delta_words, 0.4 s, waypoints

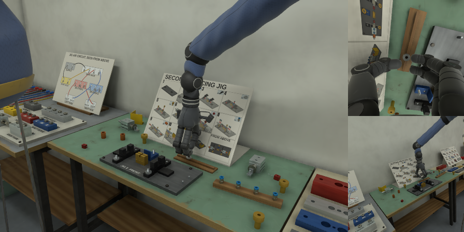R 65 481 957, 0 100 -1, -47 -1 -88, 18, tips 0 -21 158, 15 20 159, -15 20 159. Base. Camera 521, 1 34 94, 100 -2 0

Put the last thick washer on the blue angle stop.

R down 22 away 1 tipaway 0 close 1t500501501i500499501m500500501 B500500500
